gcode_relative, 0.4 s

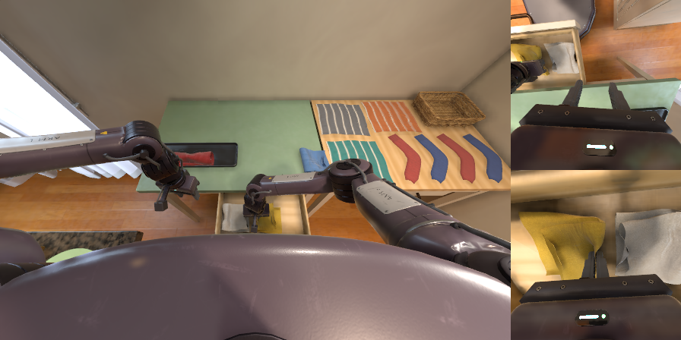R 332 -6 684, -1 -4 -100, -2 100 -4, 3. L 344 239 932, 0 0 -100, 17 99 0, 50. Base. Head 0 60. Camera 122 2 1506, 49 0 -87, 0 -100 0

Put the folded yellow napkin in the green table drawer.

T1 G91 G1 X-0.8 Y7.3 Z0.8 A-0.3 B0.1 C0.0 S24.1
